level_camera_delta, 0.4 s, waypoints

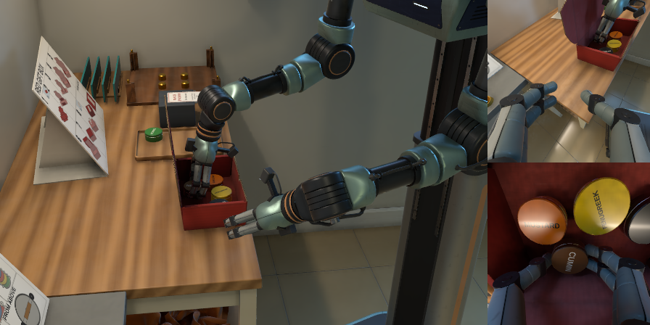R -123 806 1281, -25 97 -1, 19 4 -98, 44, tips 0 -30 145, 12 31 146, -12 31 146. L 0 689 956, -59 62 52, 74 17 65, 34, tips 0 26 146, 12 -25 147, -12 -25 147. Base. Camera 834, 0 50 87, 100 0 0

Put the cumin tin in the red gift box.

R499503500500501500485t500514496i500489497m500489498 L500500500500500500501t500500500i500500500m500499500 B500500500
